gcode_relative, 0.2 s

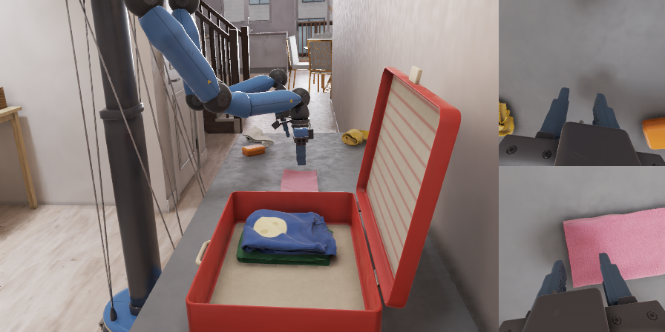R 502 66 60, 2 -8 -100, 8 -99 8, 48. L 471 262 112, 26 0 -97, -97 0 -26, 36. Base. Camera 517 -1489 574, -12 94 -32, 99 12 -4

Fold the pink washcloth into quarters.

T1 G91 G1 X0.2 Y6.9 Z-4.1 A-0.7 B0.4 C-3.5 S47.6
